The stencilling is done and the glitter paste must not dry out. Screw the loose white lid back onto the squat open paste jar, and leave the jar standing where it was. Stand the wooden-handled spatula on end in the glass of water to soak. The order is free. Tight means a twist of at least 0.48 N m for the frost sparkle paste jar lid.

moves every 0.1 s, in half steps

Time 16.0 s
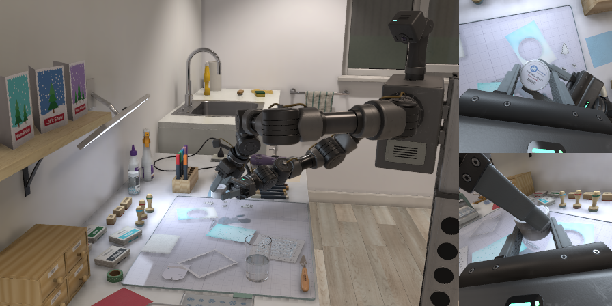C515 R489641642421510440439500580050e599621714 L490634644455584529554500584059e534562565

hold
hold
hold
L502500501495494494500
L502500501490484483500
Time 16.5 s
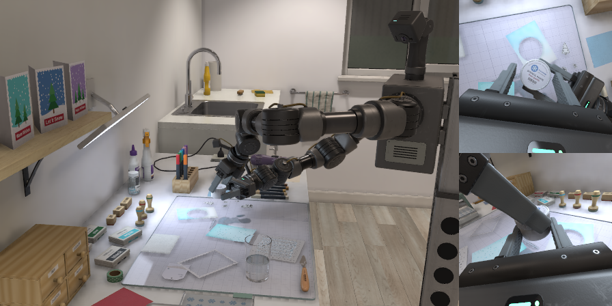C515 R489641642421510440439500580050e599621714 L490634644456585528553500585068e534561566

L503500502486476475500
L502502501484472471500
L503502500485472469500e485474571
L504502498488472469500e489464569
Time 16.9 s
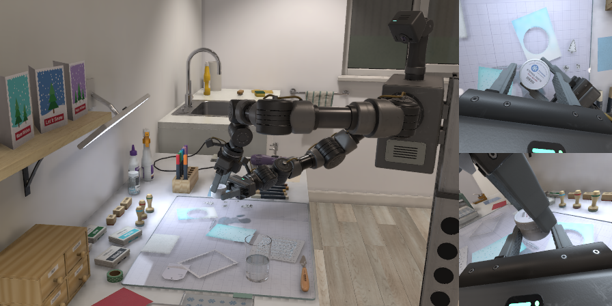C515 R489641643421510440439500580050e599621714 L490635644469594513538500592068e530557579

L504502498488472469500e494454570
L504500498491472469500e497454569
L503500500491472469500e499464573
L503500500494472468500e501476567
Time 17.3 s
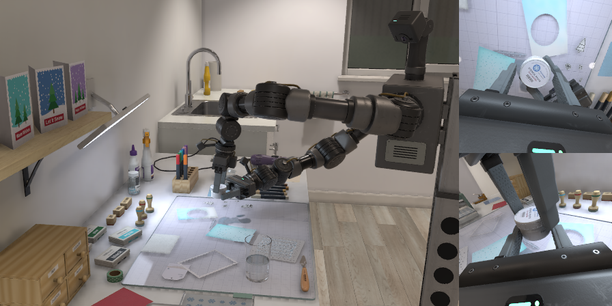C515 R489641642421510440439500580050e599621714 L491635644488599503520500598068e529549593

L503500500497454473500e502484556
L501500498501420486500
L501500498501392496500e500498510
L501500498500382500500e500496503
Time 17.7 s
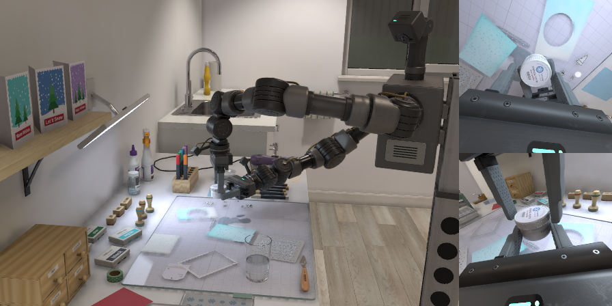C515 R489641642421510440439500580050e599621714 L491635644500600500472500596068e529548600

L500498500499380502500e502492501
L500500503500378500500e500498503
L500500503500378500500
L500500500500378500500e500502500
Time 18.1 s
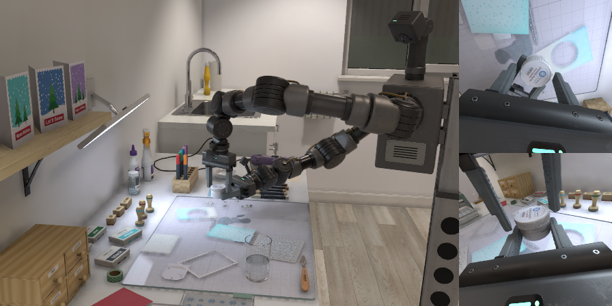C515 R489641642421510440439500580050e599621714 L491635644500600500411500545068e530547600

L501500498500380500500
L500500500500380500500e500496503
L500500500500378500500e500496503
L500498500500378500500e500494503
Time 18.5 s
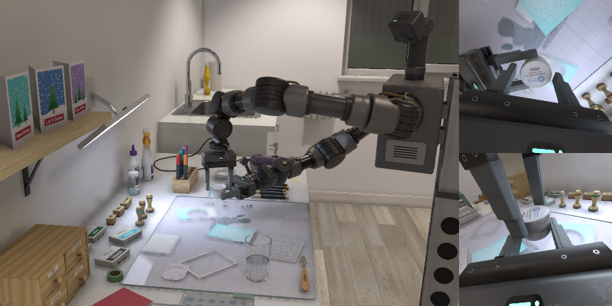C515 R489640642421510440439500580050e599621714 L491635644500600500406500466068e530547600

L503500500500378500500e500500500
L500500500500378500500e500502500
L500500500500378500500e500502500
L500498500500378500500e500504497
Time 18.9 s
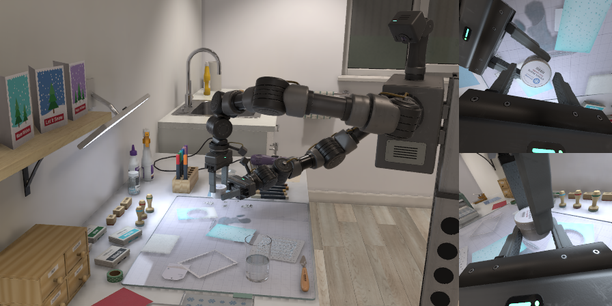C515 R489641642421510440439500580050e599621714 L491635644500600500460500408068e530547600

L502500501500402500500
L500500500500446500500
L500500500
hold
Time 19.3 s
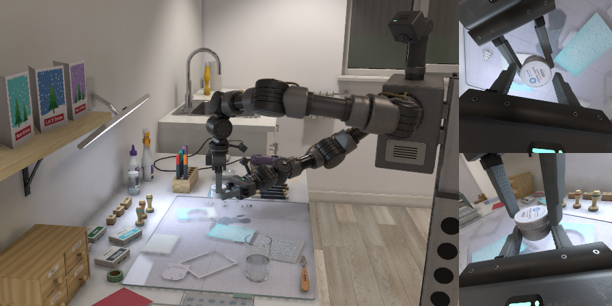C515 R489641642421510440439500580050e599621714 L491635644500600500504500400068e529549600

hold
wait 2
L502500501500500500460
L502500501500500500460
L500500500500500500460
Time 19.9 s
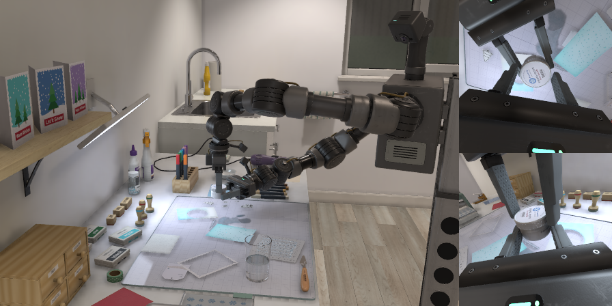C515 R489641642421510440439500580050e599621714 L491635644500600500504500400055e529549600

L500498500500500500460
L500498500500500500490
L500498500500500500490
L500500500500526500490
R503500500 L500500500500570500500
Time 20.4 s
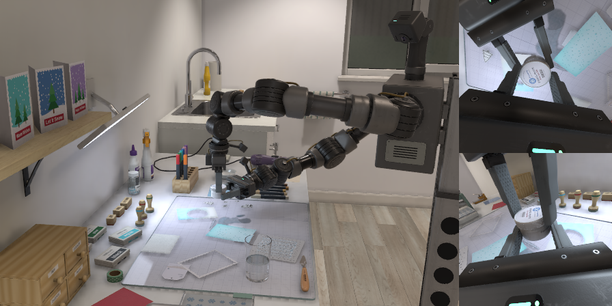C515 R489641642421510440439500580050e599621714 L491635644500600500499500400054e529549600

L500500500500606500500e505474504
L502500501500620500500
L500498503500622500500
L500498503500624500500
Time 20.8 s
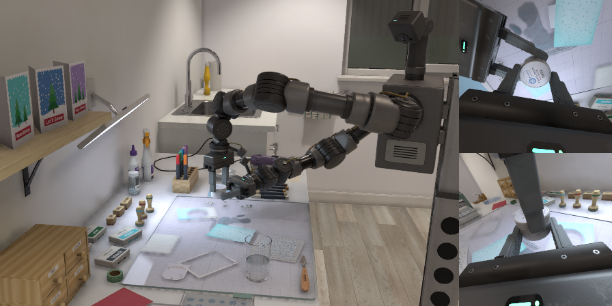C515 R490641642421511440440500580050e599621714 L491635644500600500430500428054e530544601

L499498502500624500500e503490500
R501500498502500501500 L500500500501624498500
L500500500501624498500e500500500
L500500503500624500500e500502500
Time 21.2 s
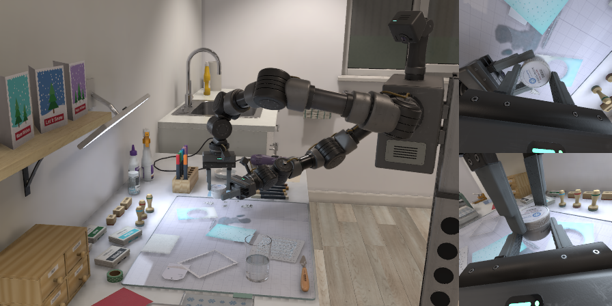C515 R490641642421511440440501580050e599621714 L491636643500600500400500493054e531542601

L500498503500624500500e500504497
L500500503500624500500e499504502
L502500501498624499500
L502500501498624499500e499504504
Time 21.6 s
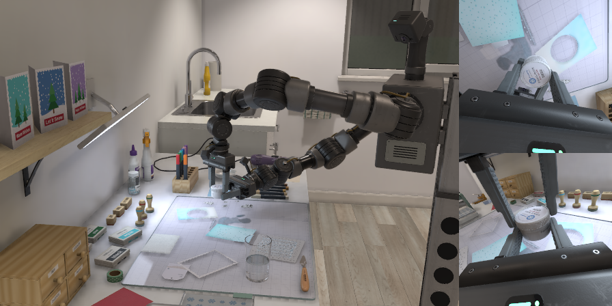C515 R490641643421511440440501580050e600621714 L491636644499600500436499577054e530543601

L502498501498624499500
L502500501498624499500e500504500
L500500500498624499500e500504500
L502500501498624499500
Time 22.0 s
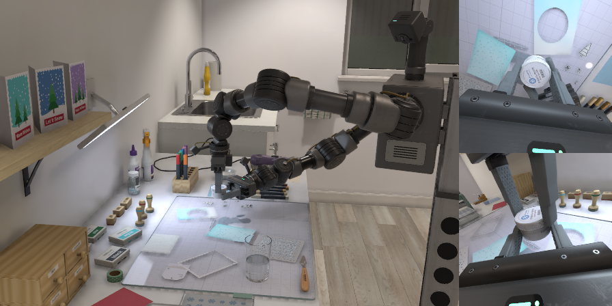C515 R490641642421510440440501580050e600621714 L491636644499600500504500600054e530543601

L500500500498624499500e501498506
L502500501498624499500e500504500
R500498500 L502500501498624499500
L500500500500624500500e500498503
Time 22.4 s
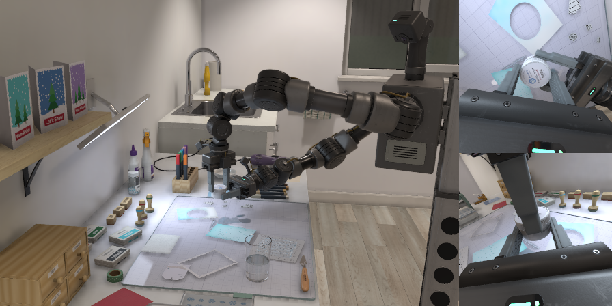C515 R490641642421510440440501580050e600621714 L491636644500600501583500556054e530543601

L500500500499600502500
L500498500499554502500
hold
L500500500
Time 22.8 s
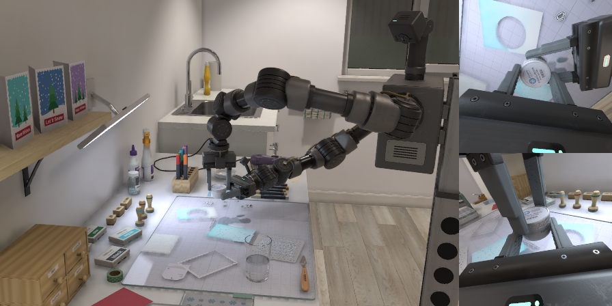C515 R490640642421510440440500580050e599621714 L491636644500600501599500514054e531542602

hold
L500500500498508499500
L500500500498546499500e499508502
L500500500499588502500e497510500
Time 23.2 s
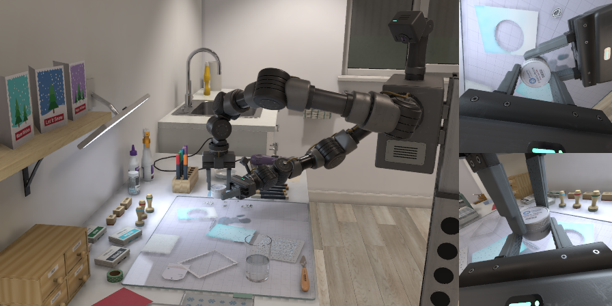C515 R489640642421510440440500580050e599621714 L491636644500600501600500503054e530542602

L500500500499612502500
L500500500499618502500
L500500500499620502500
L500498500500612500500
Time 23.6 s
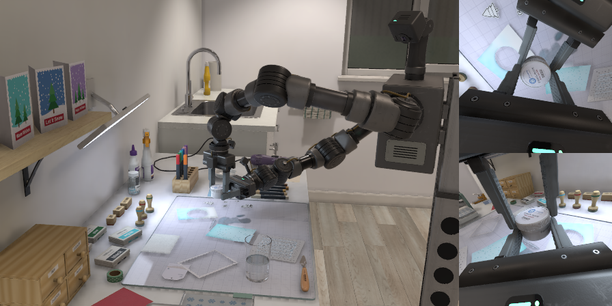C515 R489641642421510440440500580050e599621714 L491636644500600500574500432054e531540603

L500500500500574500500
hold
hold
hold
L500498500499502502510
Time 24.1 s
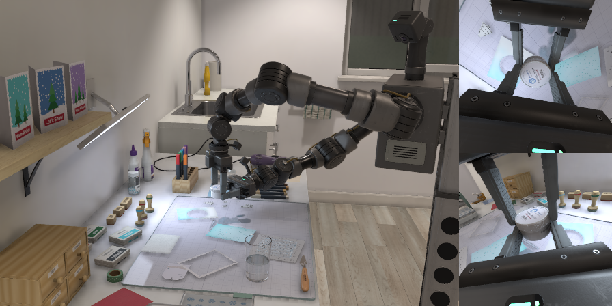C515 R489641642420511440440500580050e599621714 L491636644500600500548500412054e531539604

hold
L500500500
L500500500500500500500
L500500500500474500500
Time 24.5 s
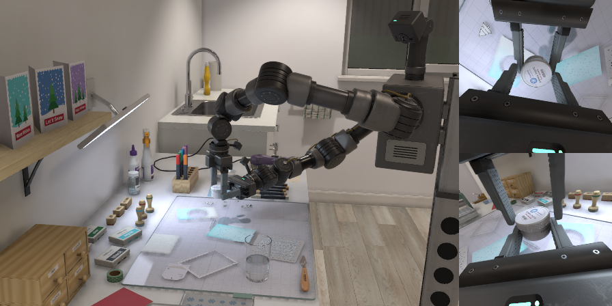C515 R490640642421511440440500580050e599621714 L491636644500600500547500412064e532538604

L502500501500430500500
L502500501500394500500
L500500500500378500500
L498500499500376500500
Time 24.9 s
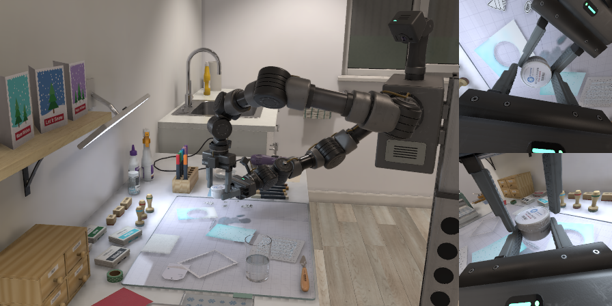C515 R490640642421511440440500580050e599621714 L491636644500600500589500454064e531542602

L500500500500376500500
L502500501500376500500
L502498501500376500500
L501500498500376500500e498516493
